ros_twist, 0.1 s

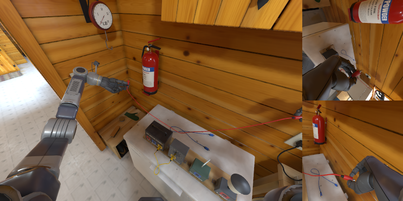R 385 -608 497, 19 38 -90, 98 -5 19, 2, tips 15 35 124, 16 59 126, 7 45 63, -10 43 56, -22 42 51. L 641 145 490, -20 -97 15, -40 22 89, 7, tips 14 -43 123, 23 -67 125, 6 -64 125, -10 -43 56, -22 -42 51. Base. Head 0 42. Camera 118 -2 828, 74 0 -67, 0 -100 0

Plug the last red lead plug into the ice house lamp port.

right_twist: {linear: {x: 0.000, y: 0.000, z: 0.000}, angular: {x: 0.00, y: 0.00, z: 0.00}}
right_gripper: {position: 0.000}
right_thumb: {thumb_x: 0.000, thumb_y: 0.000, thumb_z: 0.000}
right_index: {index_x: 0.000, index_y: 0.000, index_z: 0.000}
right_middle: {middle_x: 0.000, middle_y: 0.000, middle_z: 0.000}
right_ring: {ring_x: 0.000, ring_y: 0.000, ring_z: 0.000}
right_little: {little_x: 0.000, little_y: 0.000, little_z: 0.000}
left_twist: {linear: {x: 0.000, y: 0.000, z: 0.000}, angular: {x: 0.00, y: 0.00, z: 0.00}}
left_gripper: {position: 0.000}
left_thumb: {thumb_x: 0.000, thumb_y: 0.000, thumb_z: 0.000}
left_index: {index_x: 0.000, index_y: 0.000, index_z: 0.000}
left_middle: {middle_x: 0.000, middle_y: 0.000, middle_z: 0.000}
left_ring: {ring_x: 0.000, ring_y: 0.000, ring_z: 0.000}
left_little: {little_x: 0.000, little_y: 0.000, little_z: 0.000}
cmd_vel: {linear: {x: 0.000, y: 0.000}, angular: {z: 0.00}}
head: {pan: 0.00, tilt: 0.00}
